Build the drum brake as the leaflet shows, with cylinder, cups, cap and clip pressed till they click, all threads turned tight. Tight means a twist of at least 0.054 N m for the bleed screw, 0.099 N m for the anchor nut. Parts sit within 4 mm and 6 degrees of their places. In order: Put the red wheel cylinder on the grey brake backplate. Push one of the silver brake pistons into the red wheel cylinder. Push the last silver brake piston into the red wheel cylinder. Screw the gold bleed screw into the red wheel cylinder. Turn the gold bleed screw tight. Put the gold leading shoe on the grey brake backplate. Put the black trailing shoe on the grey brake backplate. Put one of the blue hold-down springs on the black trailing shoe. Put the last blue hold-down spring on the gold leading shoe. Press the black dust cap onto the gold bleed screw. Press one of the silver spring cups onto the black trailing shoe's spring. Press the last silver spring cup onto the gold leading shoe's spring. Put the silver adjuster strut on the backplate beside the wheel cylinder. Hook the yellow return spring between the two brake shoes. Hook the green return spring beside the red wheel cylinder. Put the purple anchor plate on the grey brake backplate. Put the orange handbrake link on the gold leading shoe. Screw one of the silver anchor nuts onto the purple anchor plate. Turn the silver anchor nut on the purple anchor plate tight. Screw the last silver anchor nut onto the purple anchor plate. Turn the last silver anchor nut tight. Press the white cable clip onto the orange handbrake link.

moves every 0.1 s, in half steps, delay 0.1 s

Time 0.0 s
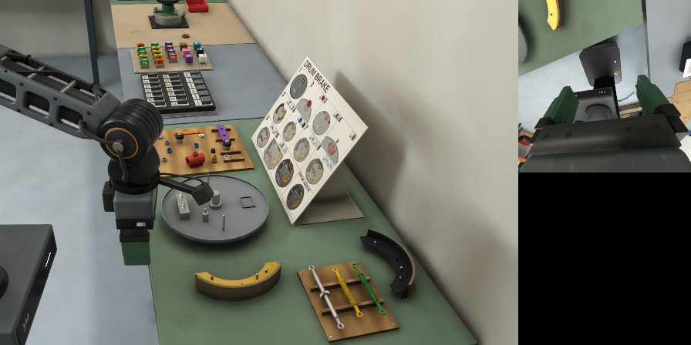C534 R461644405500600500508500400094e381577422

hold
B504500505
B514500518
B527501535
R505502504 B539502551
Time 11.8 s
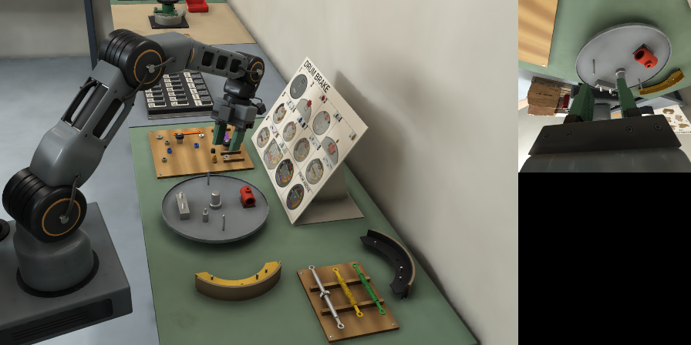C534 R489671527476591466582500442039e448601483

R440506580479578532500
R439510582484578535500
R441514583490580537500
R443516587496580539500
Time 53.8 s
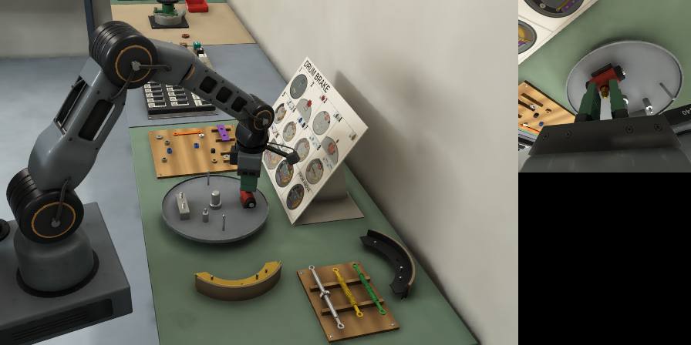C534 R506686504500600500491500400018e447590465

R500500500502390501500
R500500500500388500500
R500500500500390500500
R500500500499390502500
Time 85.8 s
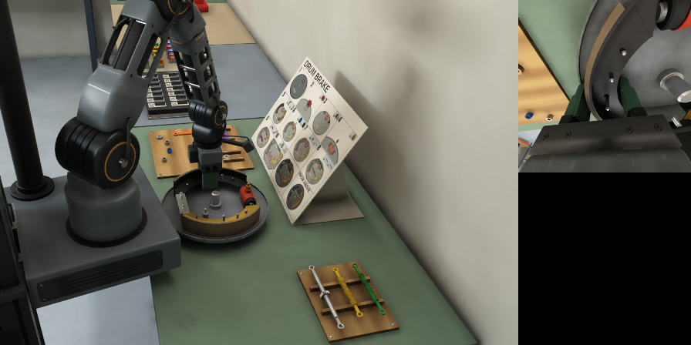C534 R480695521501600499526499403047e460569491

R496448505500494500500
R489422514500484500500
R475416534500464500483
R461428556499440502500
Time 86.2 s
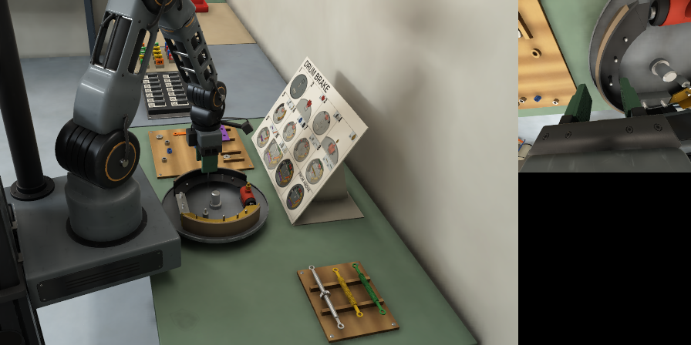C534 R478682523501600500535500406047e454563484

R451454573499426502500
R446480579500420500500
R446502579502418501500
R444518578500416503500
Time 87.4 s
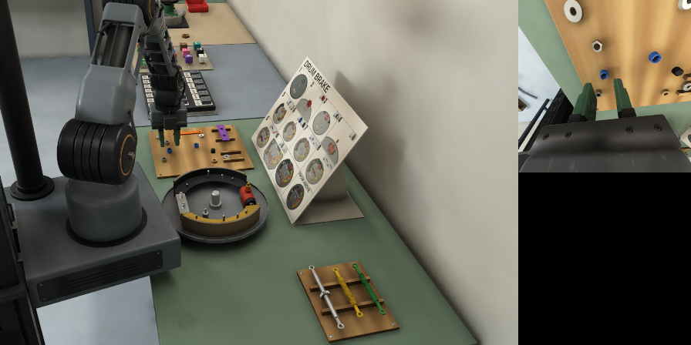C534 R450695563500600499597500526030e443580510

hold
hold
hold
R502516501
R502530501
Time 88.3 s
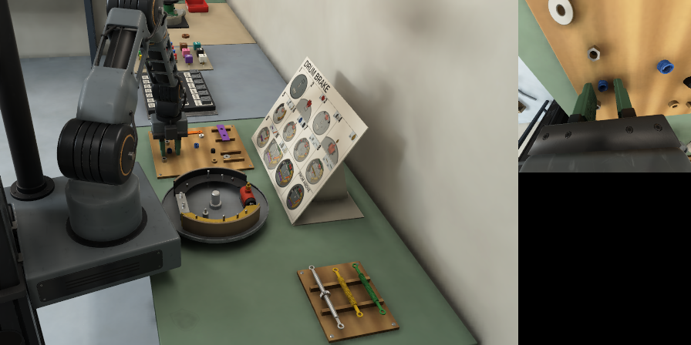C534 R450702563500600500597500525030e443585514

hold
R500498500500500500476
hold
R500500500
hold
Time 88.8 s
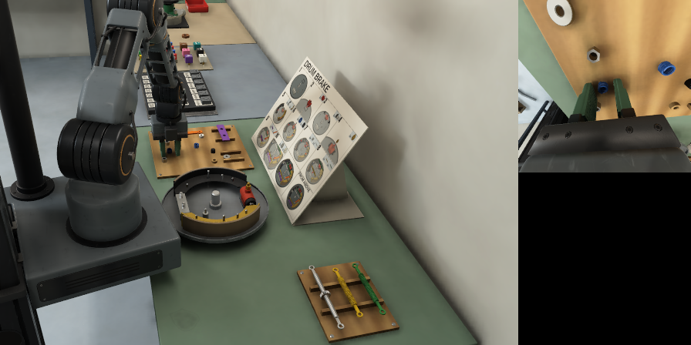C534 R450703563500600500597500525030e443585514

hold
hold
hold
hold
R500484500
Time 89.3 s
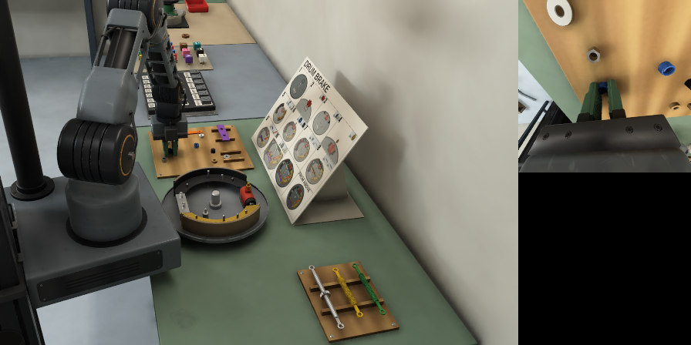C534 R450703563500600500597500525013e443585515

R504464495
R519448472
R535440446
R548444429
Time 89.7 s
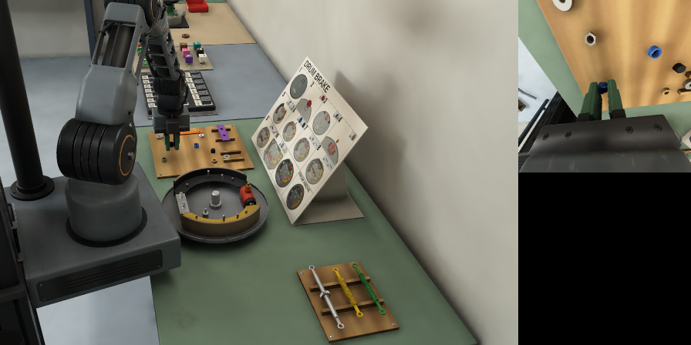C534 R452696561500600500597500525013e444580510

R554454421
R558462416
R559466414
R560472413
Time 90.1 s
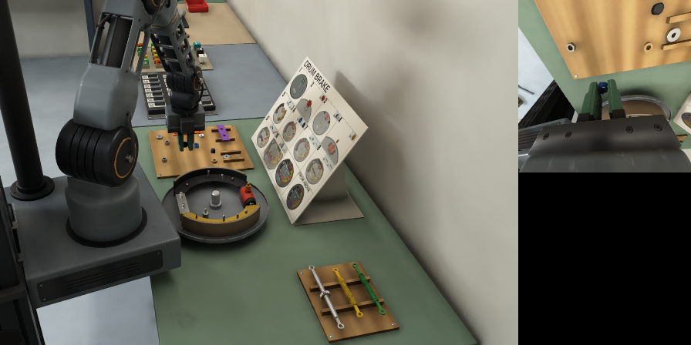C534 R465684542500600500597500525013e448568495

R560478413498498499500
R559486414
R554496421
R537512447
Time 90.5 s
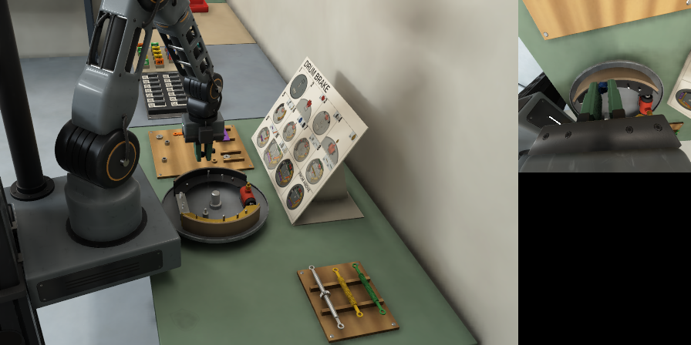C534 R478680523500600500597500526013e452562482

R517524478
R504520495
R501508498
hold
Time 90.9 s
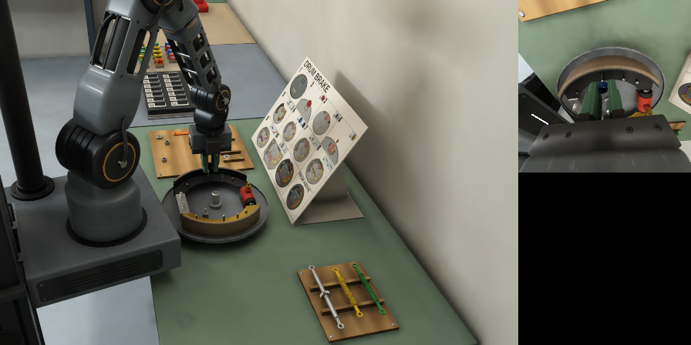C534 R481684518500600500597500526013e455562481

hold
hold
R498500499508500503500
R498502499515500504500
R500502500516500505500
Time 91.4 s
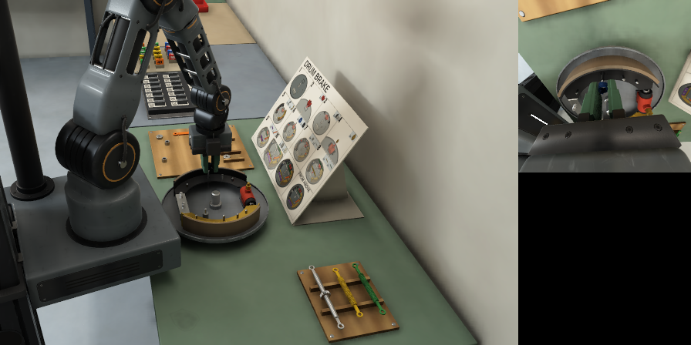C534 R481684518499600502597500526013e455562481

R500500500516500505500
hold
hold
hold
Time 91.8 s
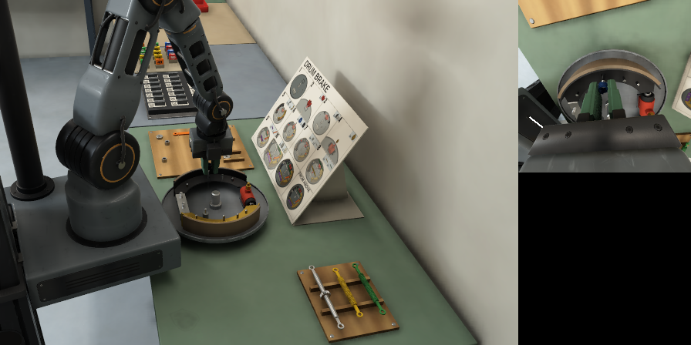C534 R481684517497599512597500526013e456562479

R500504500502500501500
R500510500
R500514500
R500514500
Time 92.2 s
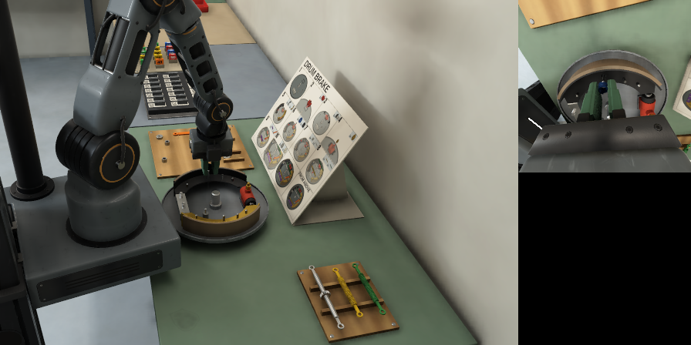C534 R481685517496599513597500526013e457562479

R500516500
R501520498
R500522500
R500518500
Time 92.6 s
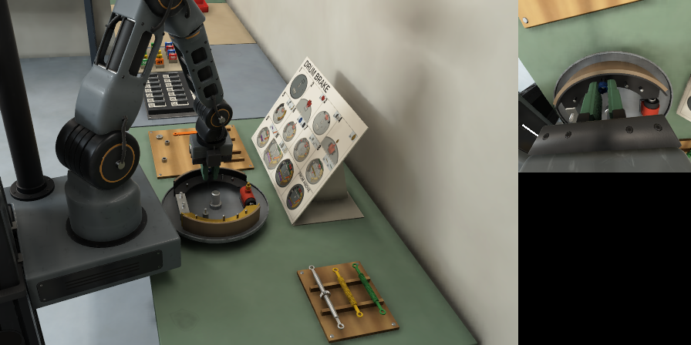C534 R481688517496599513597500526013e459564482

R501510498
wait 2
R500500500500500500510
R500500500500500500508
hold
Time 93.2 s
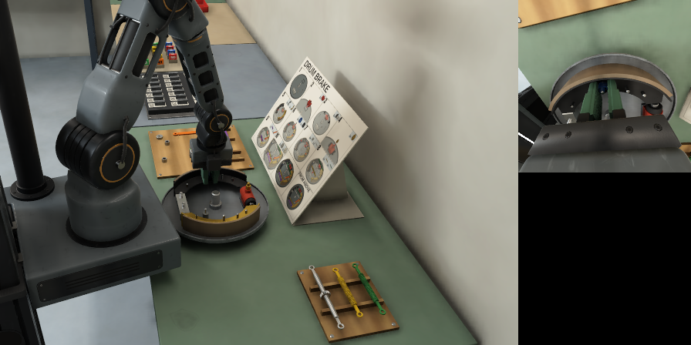C534 R481691517497599513597500526013e460565484

hold
hold
hold
R500498500
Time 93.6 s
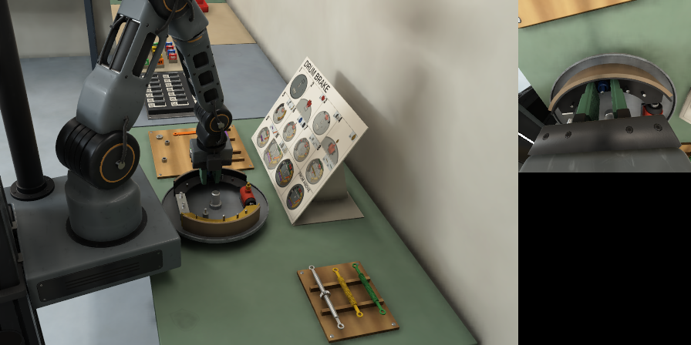C534 R481691517497599513597500526021e460565484

R500482500
R497464508500500500508
R487458545503494500500
R479462584506486502500
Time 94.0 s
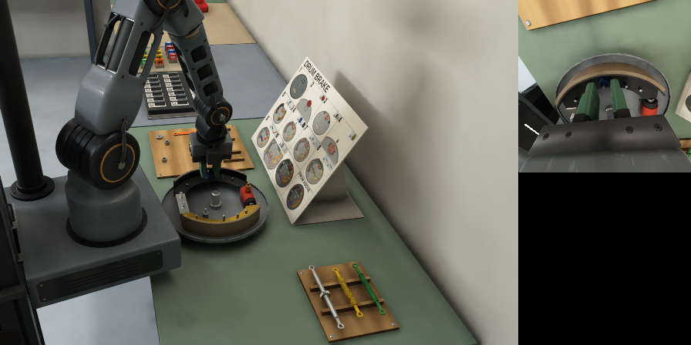C534 R481687518497599513597500526021e458563481

R476476606506482502500
R471490613506482502500
R470500614508482503500
R471508616506482505500
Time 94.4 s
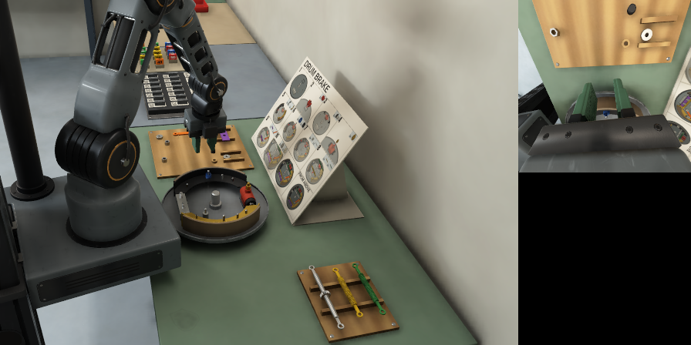C534 R475682543493598517592500539029e454565488

R471516613506482505500
R472524611508482503500
R474536605508482503500
R475546594505484504500
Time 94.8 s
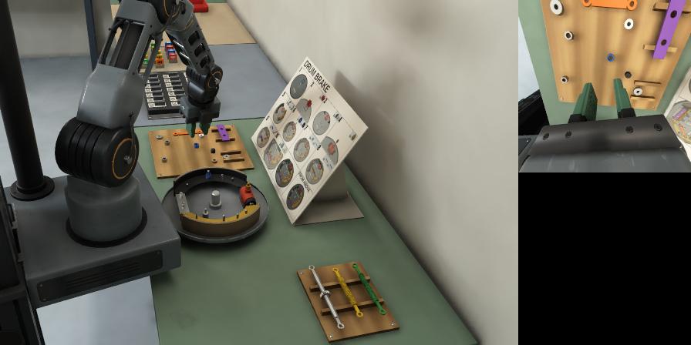C534 R468686568488597520586500551029e454574502

R484546558503490502500
R493540522
R499524504
R502510501
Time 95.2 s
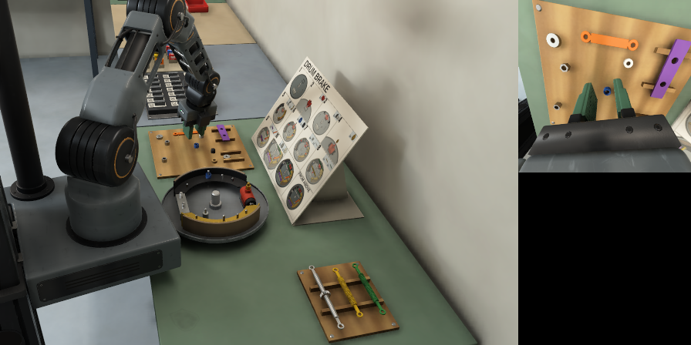C534 R465694578485597521583500557029e454585512

R502502501
hold
hold
R500516500
R500528500
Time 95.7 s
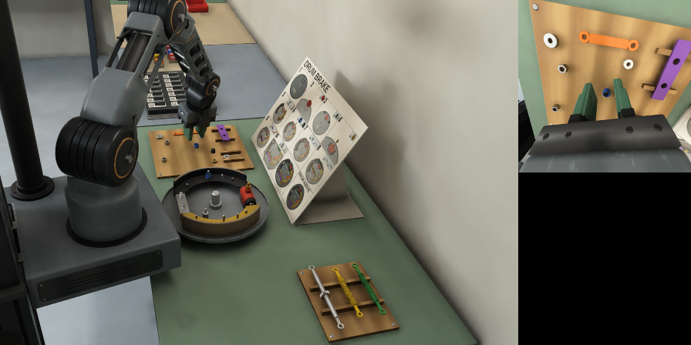C534 R466696579486597521583500556029e455586513

R500530500
R498522499
R500512497
hold
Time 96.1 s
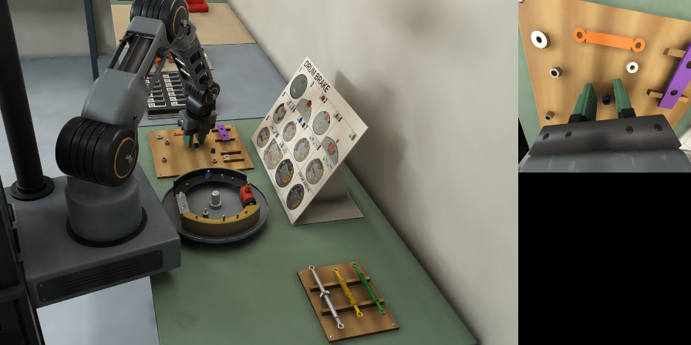C534 R465701578486597521583500556029e455590515

R500500500
R500500500500500500477
hold
hold
hold
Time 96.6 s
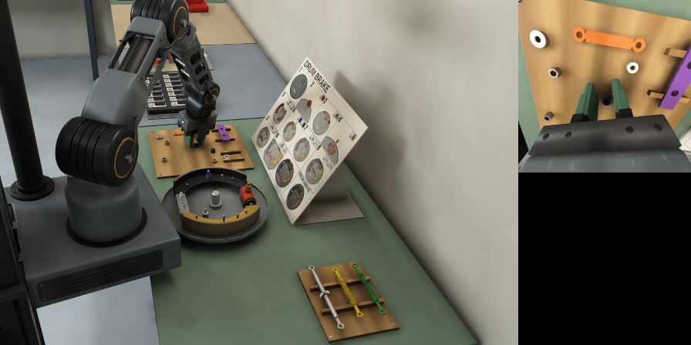C534 R466702578486597521583500556021e455590515

hold
hold
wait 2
R501480498
R503460490
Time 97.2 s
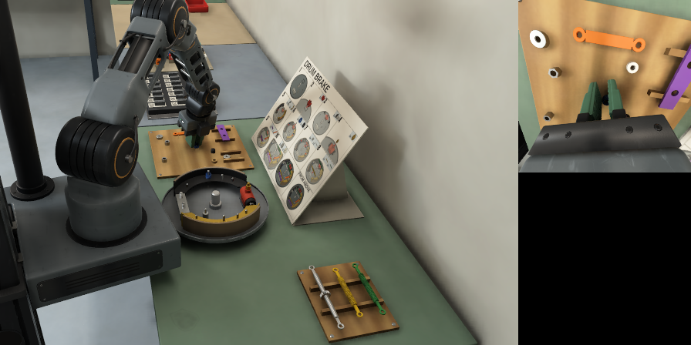C534 R466701578486597521583500556014e455590515

R511450456
R520450420
R525454399
R527462393
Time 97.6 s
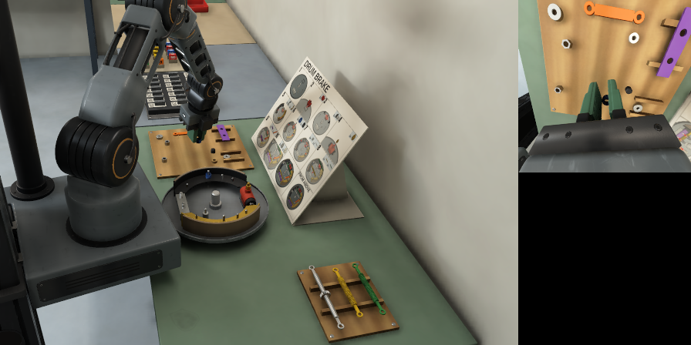C534 R469690566486597522583500556014e455580507

R527468393
R527472390500498500500
R528476389
R528478389
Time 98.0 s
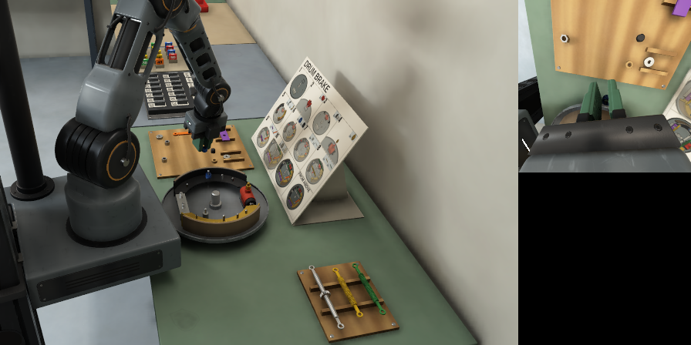C534 R475683542486597522582499557014e457568491

R526478388
R528480386
R529484387
R529488387
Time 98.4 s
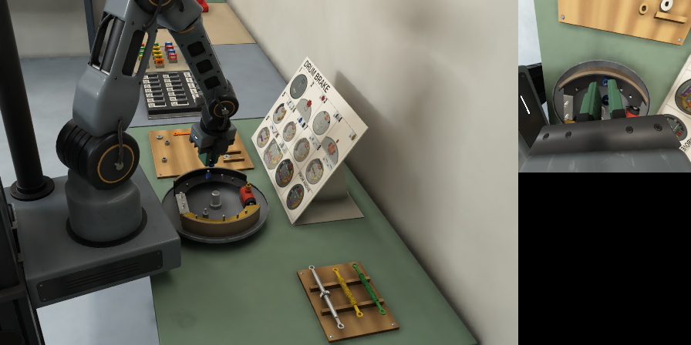C534 R480679520486596522582499557014e456561476

R528490386
R528494386
R528504389
R526514398
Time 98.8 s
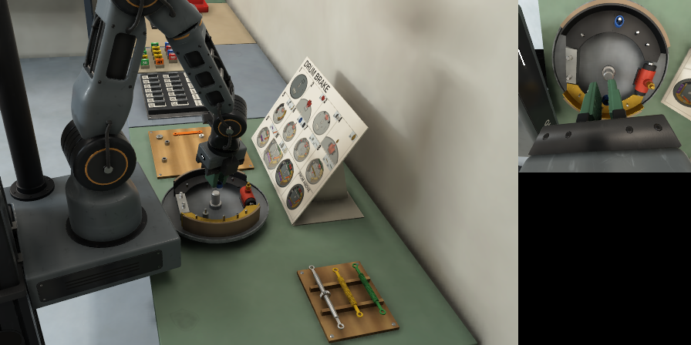C534 R486677493486596522582499557014e454557463

R519524432
R508532469
R503524492
hold
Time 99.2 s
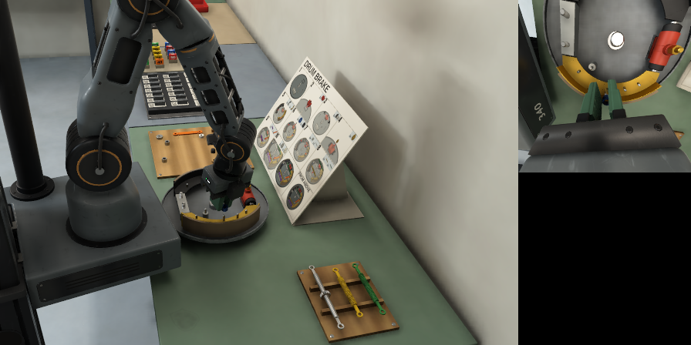C534 R489682480485597521582500557014e459558460

hold
hold
hold
R500506497
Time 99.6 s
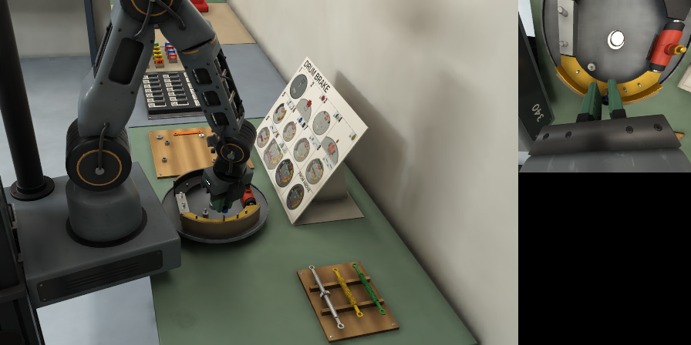C534 R489682481486597521582500557014e460559460

R498512496
R500514497
R500514500
R500518500
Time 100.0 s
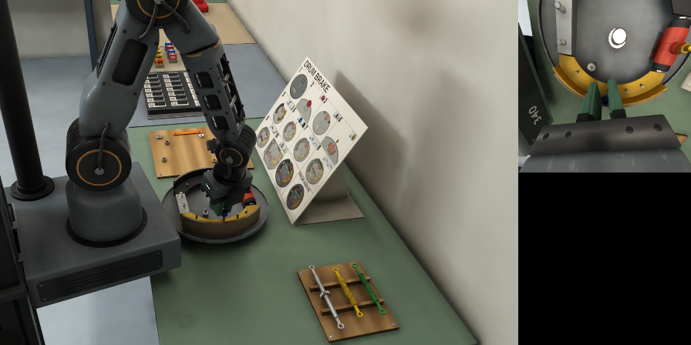C534 R489685480485597521582500557014e463560460

R500522500
R500522500
R500520500
R500512500
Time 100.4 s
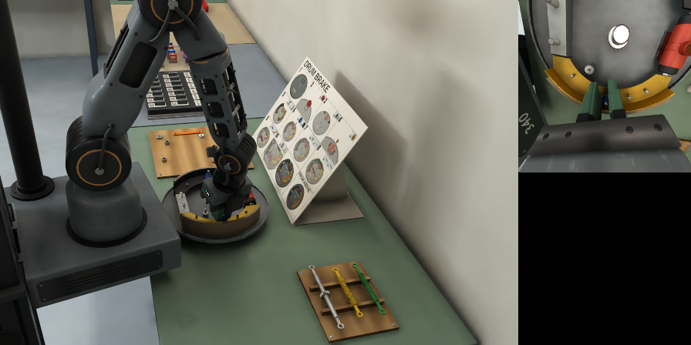C534 R489689480485597521582500557014e468562462

hold
hold
R502502501500500500510
R502502501500500500508
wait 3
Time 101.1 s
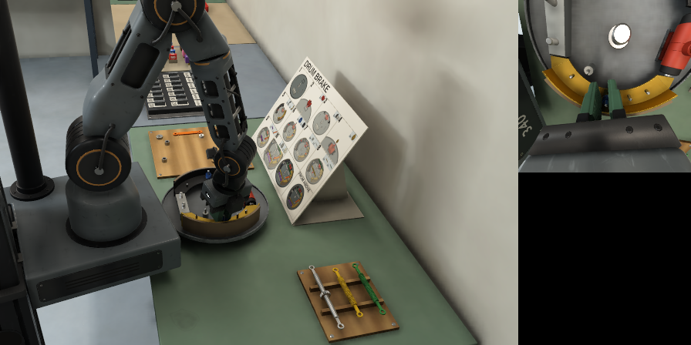C534 R489690480485597521582500557014e469563462

R500502500
R499490502
R499470504
R496460529498500499505
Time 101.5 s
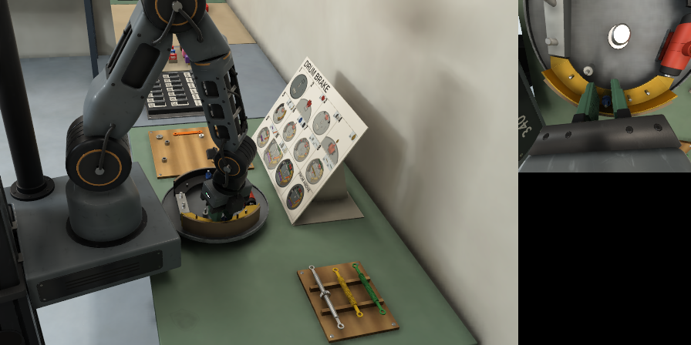C534 R489690480485597521582500557022e468562462

R492464571495500496500
R490474604494500495500
R488484616494500495500
R488492616494500495500
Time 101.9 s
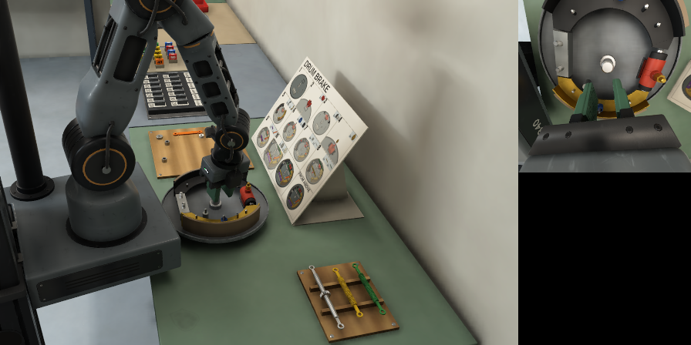C534 R488683491488598518582500557027e459559466

R487498618494500495500
R487504618492500497500
R486506619492500494500
R487510618492502494500
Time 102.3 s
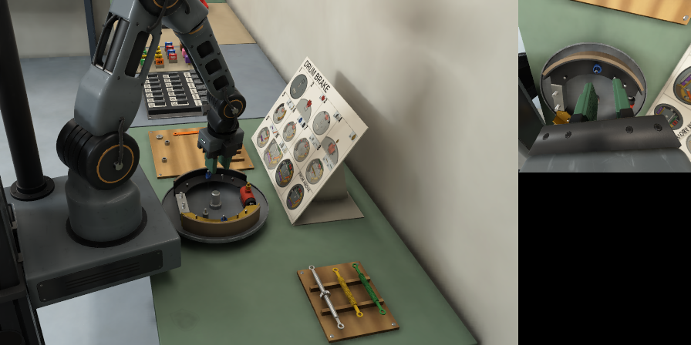C534 R486681516491599513582500557027e458562479

R487514618494502495500
R488518616494500495500
R488520616494500495500
R488528613494500495500
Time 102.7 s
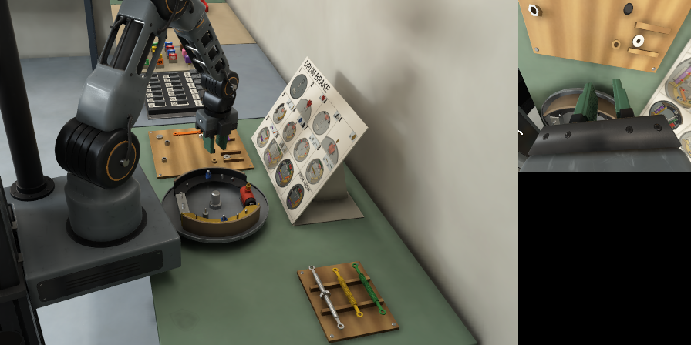C534 R483684546496600506582500557027e458571495

R489538609494500495500
R492544584495500496500
R497546545
R501534516501500498500
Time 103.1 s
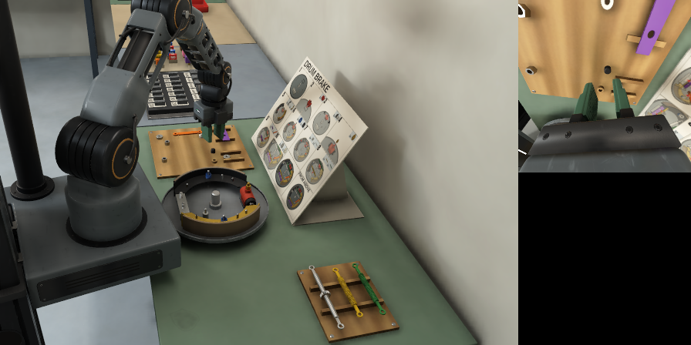C534 R480691569499600500582501557027e457585511

R502516504
R500506500
hold
hold
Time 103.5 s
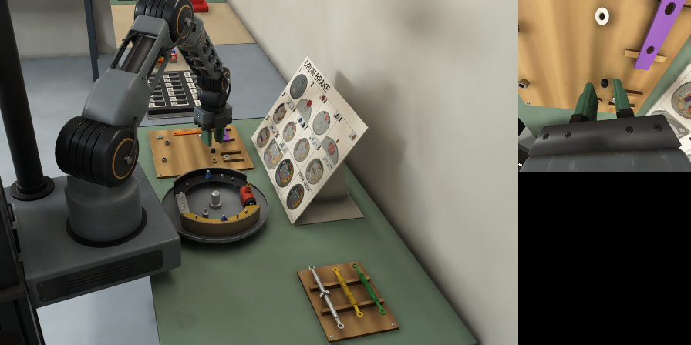C534 R480696571500600501582500557027e458588513

hold
R500514500
R500528500
R500530500
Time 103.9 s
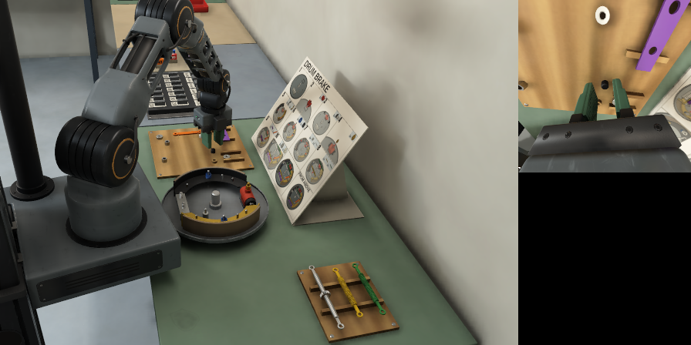C534 R480698571500600501582500557027e458589514

R500522500
R500512500
hold
hold
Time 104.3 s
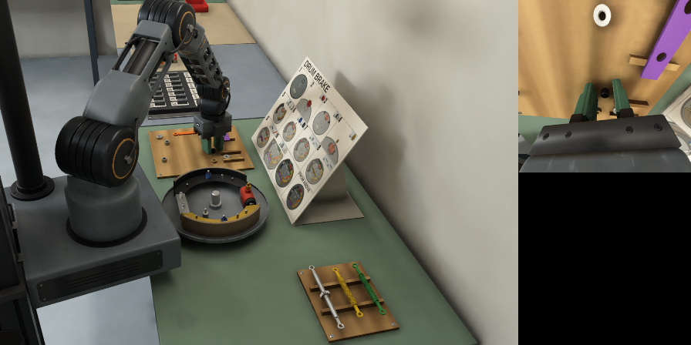C534 R480702571500600501582500557027e459592516

R500498500500500500473
hold
R500500500
hold
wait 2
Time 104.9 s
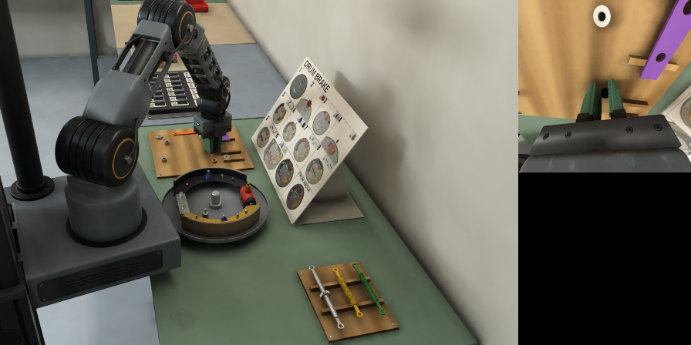C534 R480702571500600501582500557015e459592516

hold
hold
R501482498
R503462492498502499500
R513444465500506500500
